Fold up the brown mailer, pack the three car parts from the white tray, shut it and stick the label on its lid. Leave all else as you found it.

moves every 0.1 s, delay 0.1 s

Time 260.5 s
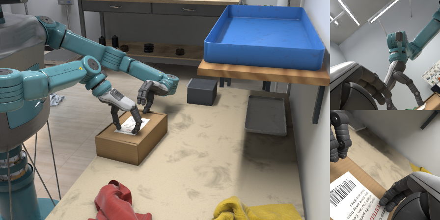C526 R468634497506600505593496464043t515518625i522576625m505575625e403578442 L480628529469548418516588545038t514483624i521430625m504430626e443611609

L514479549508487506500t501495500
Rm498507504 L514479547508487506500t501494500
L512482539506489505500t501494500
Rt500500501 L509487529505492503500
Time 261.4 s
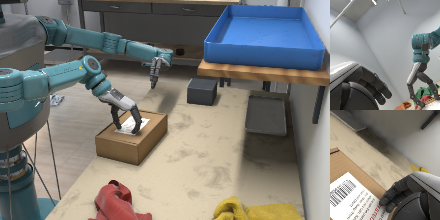C526 R468633497506600505593496464043t515518625i522576625m504576625e403578442 L488617555483557420494581559031t515476624i521430625m504430626e436602639

L501501499
hold
Rm499508503 L501502498
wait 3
R499501497
R498493499
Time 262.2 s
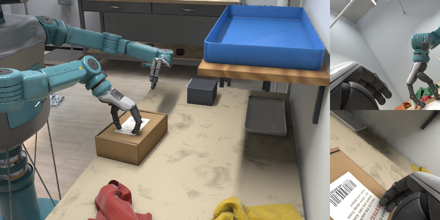C526 R468634497506600505593496464043t515518625i522576625m504576625e403578442 L488617554483557420495581559031t515476624i521430625m504430626e436603639

R490494510e502493503
R482499521m500499499
R485510517m501494498
R495515506m501493498
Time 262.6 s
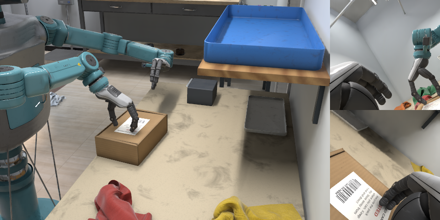C526 R464632501504600506593498463046t515518625i522576625m503583628e404577443 L488617554483557420495581559031t515476624i521430625m504430626e436603639

R499503500
R500493501m501496500
R515493500m500496500
R527499499m500499500
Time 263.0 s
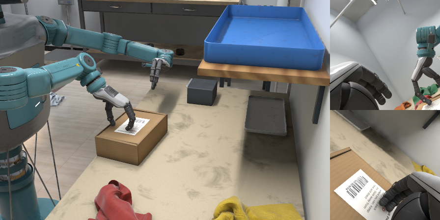C526 R463633503504600506593498463043t515518625i522576625m504576626e404577444 L488617554483557420494581559031t515476624i521430625m504430626e436603639

R521510500e505503508 L500500500
R508514500m500501500
R501502500
R500493503i499500500
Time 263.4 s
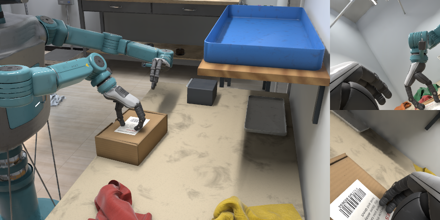C526 R471634503504600506593498463041t515518625i522575625m504573624e406578447 L488617554483557420495581559031t515476624i521430625m504430626e436602639

R506493514m500503501
R509498524m500501500
R507510519
R503515507
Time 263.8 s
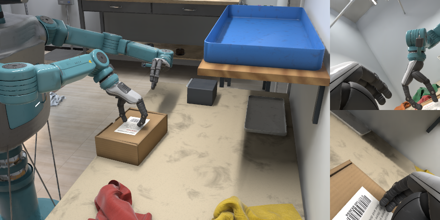C526 R472632508504600506593499463043t515518625i521576625m504576625e409578452 L488617554483557420495581559031t515476624i521430625m504430626e436602639

R500503500e501498502
R496493502
R489493510
R481498516
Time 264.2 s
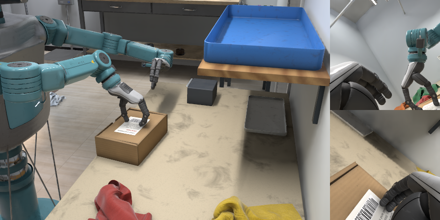C526 R473633510504600506593498463043t516518625i521575625m504576625e410577454 L488617554483557420494581559031t515476624i521430625m504430626e436602639

R484509513m500499500
R494515505
R499503501
R501493501m500501501
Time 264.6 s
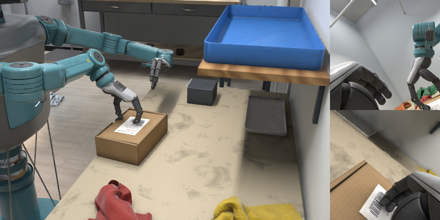C526 R468634515505600506593498463042t516518625i521575625m504575624e410579455 L488617554483557420495581559031t515476624i521430625m504430626e436602639

R516492503
R529498504e507497516
R523510504
R509516501
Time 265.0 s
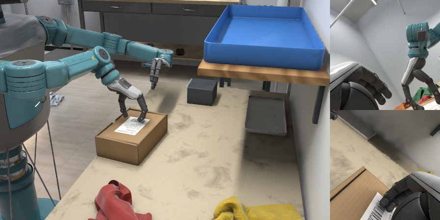C526 R473632516504600506593499463042t516518625i521575625m504576625e412578459 L488617554483557420495581559031t515476624i521430625m504430626e436603639

R500513500
hold
Rt499499500i501501500
Rm501503502
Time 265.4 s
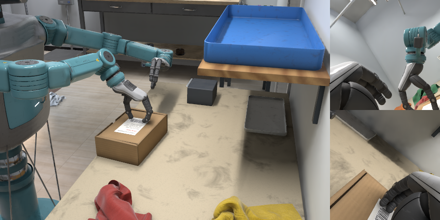C526 R476634516505600506593498463041t516519625i521575625m504574624e412579460 L488617554483557420495581559031t515476624i521430625m504430626e436602639

R499509500t499496499i501504500m501506502 Lt500503500i500497500m500497500
R499498500t499490499i501511500m501514502 Lt500509500i500492500m500491500
R499485499t499482499i500519500m501520502 Lt500514500i500487500m500486500
R498476489t500486500i500515500m501522501 Lt500517500i500484500m500483500
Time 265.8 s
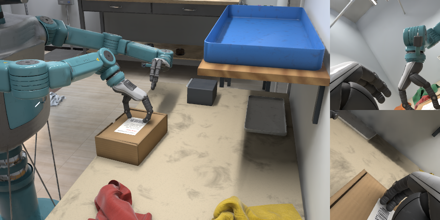C526 R476633516504600506593499463055t515512624i522582625m505582626e412578460 L488617554483557420494581559042t515481625i521425625m504424626e436603639

R494474478t500493501i499506500m500507500 Lt500513500i500487500m500487500
R490478464i500499500m499499499e483486467
R489482455t500501500i500498500e478487462
R488484452m499497500e474490460
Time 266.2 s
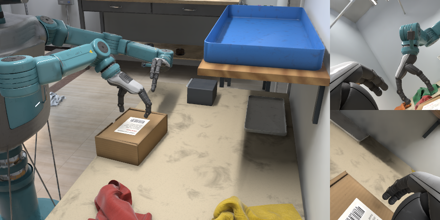C526 R473623505504600506593498463075t515502625i521591625m504593625e409573452 L488617554483557420494581559072t515496625i521410625m504409626e436602639

R488485452e473493463 Lt500501500
R488484452m500499500
R488483451
R487484451
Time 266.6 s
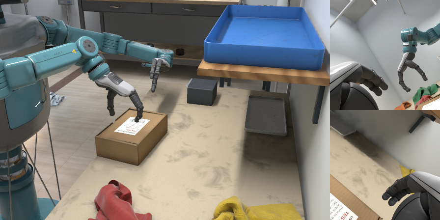C526 R468616485504600506593498463073t515503624i521591625m504591625e397570436 L488617554483557420494581559073t515497625i521410625m504409626e436603639

R488485453
R490487461e474496481
R493491471e480495487
R496495485
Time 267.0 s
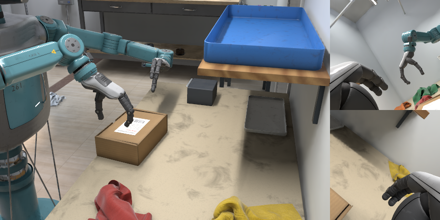C526 R464610466504600506593499463073t515503624i521591625m504591625e385569424 L488617554483557420495581559073t515497625i521410625m504409626e436602639

R499499495
hold
hold
R500500500
hold
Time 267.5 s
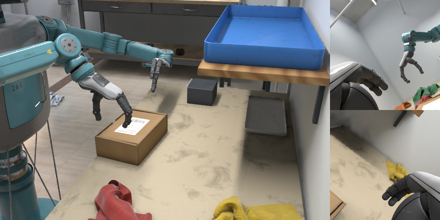C526 R463609464504600506593499463073t515503624i521591625m504591625e382568423 L488617554483557420494581559073t515497625i521410625m504409626e436602639

hold
L499499501
hold
hold
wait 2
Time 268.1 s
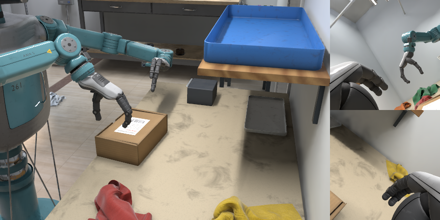C526 R463609464504600506593499463073t515503624i521591625m504591625e382568423 L488617554483557420495581559073t515497625i521410625m504409626e436602639

hold
hold
hold
hold
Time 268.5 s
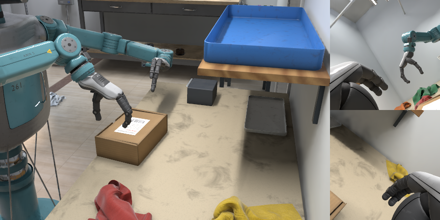C526 R463609464504600506593499463073t515503624i521591625m504591625e382568423 L488617554483557420494581559073t515497625i521410625m504409626e436602639

hold
hold
hold
hold
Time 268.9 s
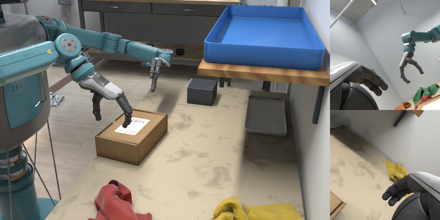C526 R463609464504600506593499463073t515503624i521591625m504591625e382568423 L488617554483557420494581559073t515497625i521410625m504409626e436602639

done
